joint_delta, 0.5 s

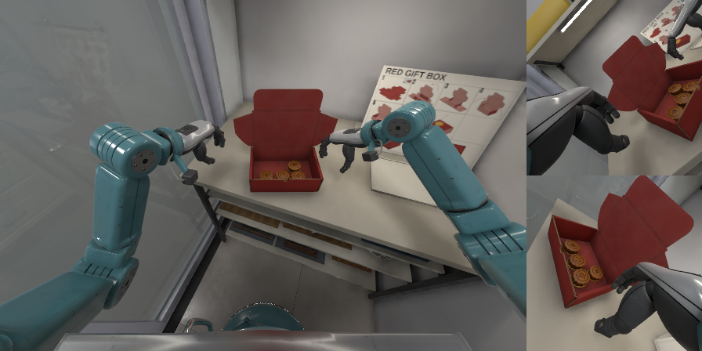R joints 49 38 -27 105 54 -82 2, 552 -220 907, 0 0 -100, 83 55 0, 65, tips 15 7 124, 21 86 125, 4 87 125. L joints 35 17 -17 132 22 -89 13, 520 129 979, 35 -14 -93, -86 35 -38, 36, tips 15 -22 124, 21 -72 125, 4 -73 125. Torso joints 255. Base. Head 0 50. Camera 166 0 1305, 64 0 -77, 0 -100 0

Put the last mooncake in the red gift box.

R341637636534423542689501t500500500i500500500 L500500499500499499500500t500500500i500499500m500500500
